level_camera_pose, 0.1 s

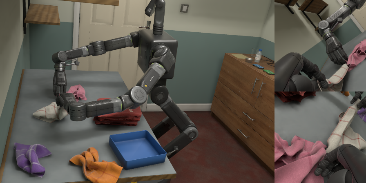R -347 764 1574, 0 100 5, 29 5 -96, 20, tips 15 27 124, 21 59 123, 4 66 125, -12 67 121, -27 69 109. L -265 694 1299, -32 76 56, 37 65 -67, 0, tips 6 -61 117, 22 -49 123, 3 -72 128, -12 -55 121, -28 -57 109. Base. Camera 784, 5 40 92, 99 -13 0
R413691643500600505529505404020t500500500i500500500m500500500r500500500l500500500 L434673575468576556537565433000t500500500i500500500m500500500r500500500l500500500 B500500500

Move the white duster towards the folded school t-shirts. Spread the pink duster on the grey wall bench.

R414691643500600505529505404023i500507502 L434674575469577556537564433000t514479486i497512493m502518493r500500501
